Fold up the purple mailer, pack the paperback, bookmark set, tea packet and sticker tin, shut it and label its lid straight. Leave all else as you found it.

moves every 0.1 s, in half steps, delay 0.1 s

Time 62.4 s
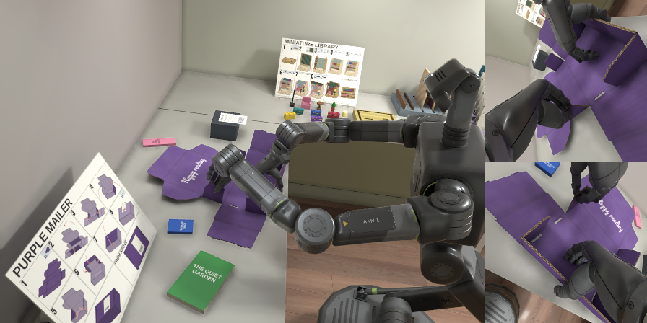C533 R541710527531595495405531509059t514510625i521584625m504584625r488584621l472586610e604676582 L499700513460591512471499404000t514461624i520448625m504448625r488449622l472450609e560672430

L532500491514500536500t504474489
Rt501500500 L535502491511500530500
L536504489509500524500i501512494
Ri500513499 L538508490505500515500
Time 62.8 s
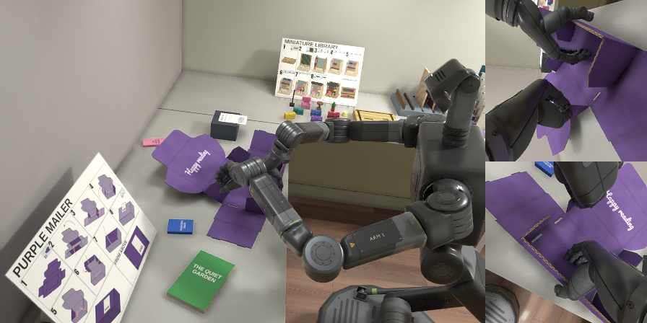C533 R541710527531595494405531509058t515510624i521584625m504584625r488584621l472586610e604676582 L504700512439577518471500404000t514461624i519449625m504449625r487449622l472451609e565679417

Rm500506501 L539512489504500511500
L539516489502500510500
L533516489502500507500t505473487i498510495
Rt500500501 L521510494
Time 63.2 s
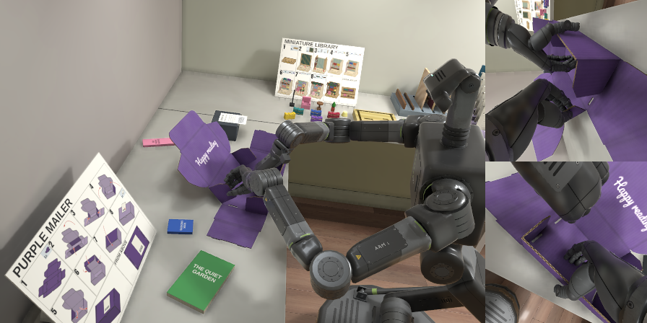C533 R541710527531595494405531509059t515510624i521584625m504584625r488584621l472586610e604676582 L510702510432570521470500405000t513462624i522450624m504449625r487450622l472451609e569682410

L510504498500498500500
hold
Lt507473487
Rt500501500i501512500
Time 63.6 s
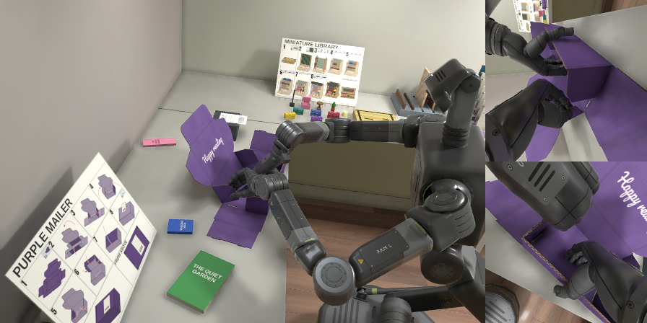C533 R541710527531595494405531509060t515509625i521584625m504584625r488584621l472586610e604676582 L512703510431569521470500404000t513462624i521450624m504449625r487450622l472451609e569683409

L510506495498500499500
L518514492499500502500
L524520491496498505500
L524524494496498505500
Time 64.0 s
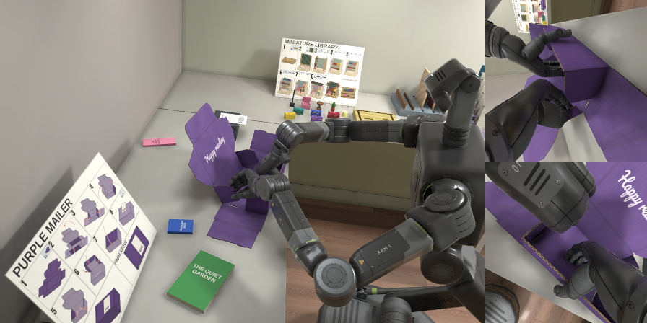C533 R541710527531595494405531509060t515509625i521584626m504584626r488584621l472586610e605676582 L513704509429567521470499405000t514462624i521450624m504449625r487450622l472451609e571684408

L521526494495498503500
Rt500501499i500512499m501506500 L518526495496498502500
L515526495496498502500
L514526496497500500500t508473487l501501500
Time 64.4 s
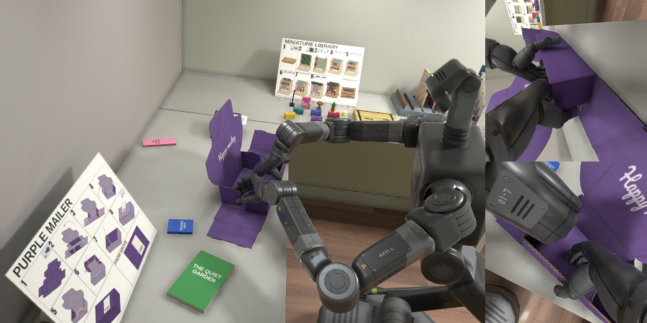C533 R541710527531595494405531509060t515510624i521584626m504585625r488584621l472586610e604676582 L517708508426564520470495405000t514462624i521449624m504450625r488450622l472451609e573686406

L508522497497500500500
Rm500504501 L505514497498498499500
hold
hold
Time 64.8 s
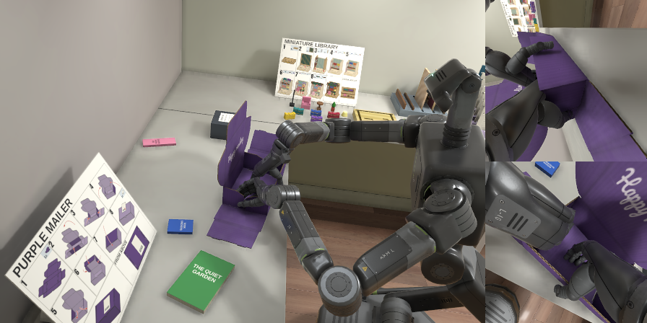C533 R541710527531595494405531509060t515510624i521584626m504585625r488584621l472586610e604676582 L518710508425563519470494405000t514462624i521449624m504450625r488450621l473451609e573687406

Rt500500501m500503501
R504514501502500494500
R508510499503500505500
R514504499506500521500i501511499e517508526
